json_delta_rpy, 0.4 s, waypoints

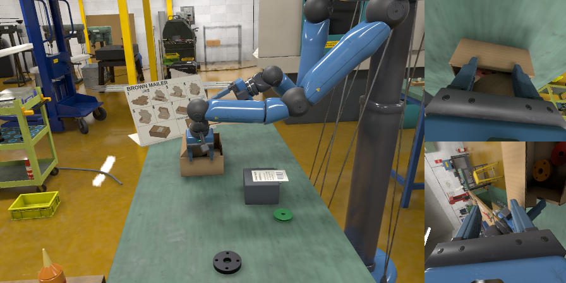R 539 -25 261, 88 -13 -46, -45 6 -89, 56. L 623 31 88, -5 -38 -92, 99 -14 0, 66. Base. Camera 761 1156 616, -15 -91 -38, -98 18 -4

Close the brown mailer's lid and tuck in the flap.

{"right": {"position": {"x": 2.2, "y": -0.9, "z": -1.9}, "rotation": {"roll": 0.2, "pitch": 0.0, "yaw": -0.1}}, "left": {"position": {"x": -1.0, "y": -1.2, "z": -9.0}, "rotation": {"roll": 0.1, "pitch": 0.0, "yaw": -0.5}, "grip": 0.71}, "base": {"forward": 0.0, "left": 0.1, "turn_left": 0.0}}
